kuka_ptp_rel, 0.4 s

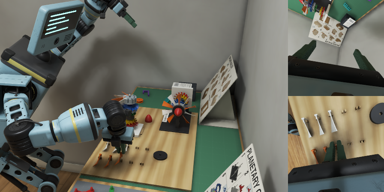R joints 120 76 -74 90 -74 90 -57, 519 -463 857, 11 33 -94, 95 -31 1, 8. L joints 166 6 -72 57 -104 101 -131, 603 48 1267, 71 0 -71, 0 100 0, 110. Torso joints 263. Base. Camera 493 -1432 1503, 11 91 -39, 99 -11 2

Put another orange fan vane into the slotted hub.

R: PTP_REL {A1 7.33, A2 -6.47, A3 1.76, A4 2.47, A5 0.92, A6 5.75, A7 11.31}
R: GRIP(0.0)
L: PTP_REL {A1 0.46, A2 -0.31, A3 0.07, A4 -0.73, A5 0.03, A6 0.11, A7 -0.39}
SET_torso({t1 -2.8})
